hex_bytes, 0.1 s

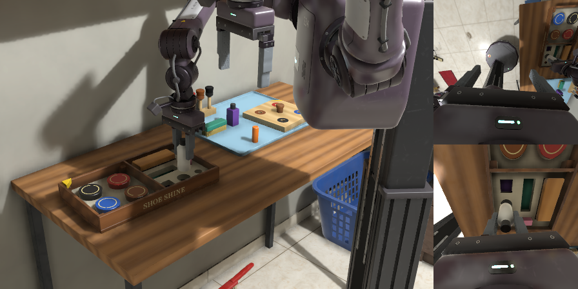R -79 633 1230, 0 100 0, -73 0 69, 33. L 51 315 939, 0 100 0, -56 0 83, 110. Base. Camera 734, 0 44 90, 100 -1 0

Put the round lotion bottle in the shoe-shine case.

8027FD833800800800BB6800800800800800800000800800800
